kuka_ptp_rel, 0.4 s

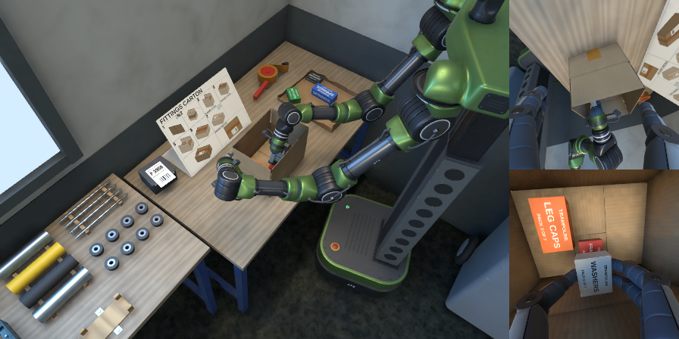R joints -38 24 80 20 -77 142, 511 148 108, -2 -11 -99, -24 -96 12, 40, tips 0 -29 145, 12 29 147, -12 29 147. L joints 33 32 79 67 -102 148, 586 355 251, -13 -62 -78, 84 -49 25, 126, tips 0 75 146, 12 -74 147, -12 -74 146. Torso joints 657. Base. Camera 246 1070 1368, 22 -54 -82, -92 -39 1

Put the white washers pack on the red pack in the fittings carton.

R: PTP_REL {A1 -0.02, A2 -0.16, A3 -5.12, A4 0.59, A5 4.94, A6 -1.93}
R: GRIP(25.2)
